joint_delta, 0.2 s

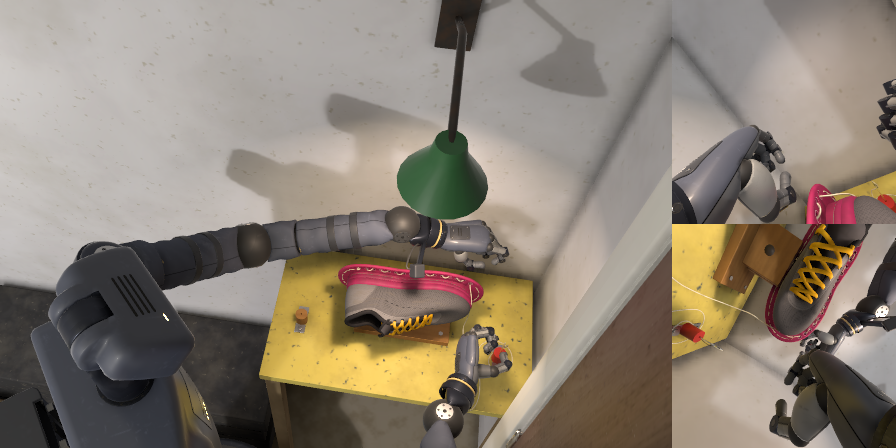R joints 53 42 -75 93 -31 -21 12, 697 -142 219, 98 -16 -15, 16 99 0, 12, tips 18 28 106, 17 66 108, 7 43 74, -10 40 66, -21 39 59. L joints 55 10 -40 61 48 -32 -7, 773 11 241, 44 -34 -83, -71 43 -55, 5, tips 17 -33 106, 18 -62 108, 6 -43 74, -10 -40 66, -22 -39 59. Torso joints 768. Base. Camera 119 -448 1487, 28 47 -83, 87 -50 1

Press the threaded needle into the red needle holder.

R507505495507509496495499t500500501i500500501m500500500r500500499l500500500 L500500500501499500501501t500500500i500501500m500500500l500500500 B500500500
